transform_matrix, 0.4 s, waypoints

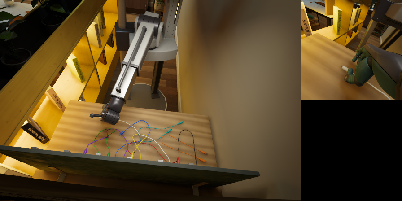R 503 -325 38, -4 -37 -93, -99 11 0, 9, tips 17 28 104, 18 67 105, 6 36 87, -8 31 78, -19 33 71. Base. Camera 1011 -161 899, -57 15 -81, 12 99 9
matrix: -0.105 -0.994 -0.042 0.503 -0.924 0.113 -0.366 -0.325 0.368 0.001 -0.930 0.038; gripper: 0.009; thumb: 0.017 0.028 0.104; index: 0.018 0.067 0.105; middle: 0.006 0.036 0.087; ring: -0.008 0.031 0.078; little: -0.019 0.033 0.071
base: 0.000 0.000 0.000

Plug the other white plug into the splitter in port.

matrix: -0.070 -0.997 -0.032 0.502 -0.916 0.077 -0.393 -0.338 0.394 0.002 -0.919 -0.005; index: 0.018 0.068 0.105; ring: -0.008 0.031 0.077; little: -0.018 0.033 0.071
